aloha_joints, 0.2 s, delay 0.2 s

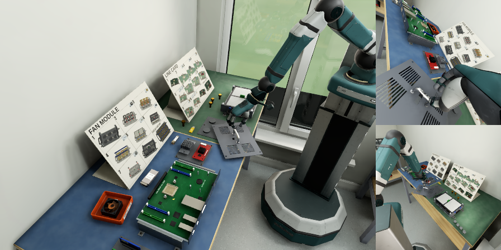R joints 38 47 108 -12 -4, 517 -341 84, -3 -4 -100, 82 -57 0, 22, tips 15 29 123, 21 65 124, 4 68 125. Torso joints 805. Base. Camera 1377 136 832, -57 -54 -62, -69 73 0
[0.663, 0.825, 1.883, -0.211, -0.075, 0.23, 0.015, 0.029, 0.123, 0.021, 0.065, 0.124, 0.004, 0.068, 0.125, 0.805, 0.000, 0.000, 0.000]

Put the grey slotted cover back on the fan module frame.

[0.649, 0.873, 1.861, -0.241, -0.068, 0.27, 0.015, 0.027, 0.125, 0.021, 0.067, 0.125, 0.004, 0.067, 0.125, 0.805, 0.000, 0.000, 0.000]
